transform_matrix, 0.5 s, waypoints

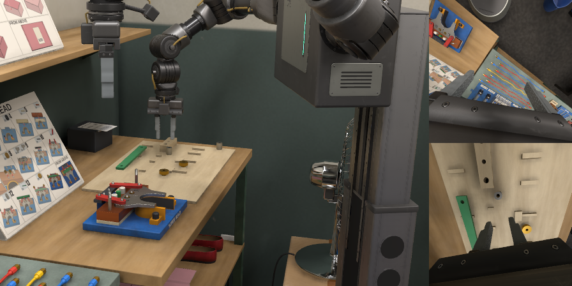R 382 -557 90, 0 0 -100, -97 23 0, 35. L 571 272 421, 0 0 -100, 0 100 0, 110. Base. Camera 580 1498 665, -17 -95 -28, -99 16 3
right matrix: -0.230 -0.973 -0.001 0.382 -0.973 0.230 0.003 -0.557 -0.003 0.002 -1.000 0.090; gripper: 0.035
left matrix: -1.000 0.000 -0.001 0.571 0.000 1.000 -0.001 0.272 0.001 -0.001 -1.000 0.421; gripper: 0.110
base: 0.000 0.000 0.000

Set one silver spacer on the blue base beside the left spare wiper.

right matrix: -0.238 -0.971 -0.002 0.365 -0.971 0.238 0.003 -0.604 -0.003 0.003 -1.000 0.053
left matrix: -1.000 0.001 -0.002 0.572 0.001 1.000 0.000 0.272 0.002 0.000 -1.000 0.422
